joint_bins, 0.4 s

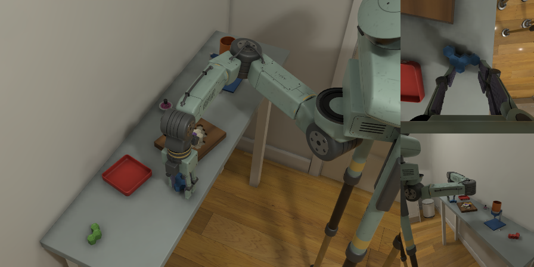R joints 47 95 -83 122 98 -94 6, 619 101 33, 0 0 -100, -94 34 0, 48. Torso joints 617. Base. Camera 410 905 1091, 13 -69 -71, -98 -19 0

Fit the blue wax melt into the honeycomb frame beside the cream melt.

134 141 145 123 147 120 139 86 128 128 128 128
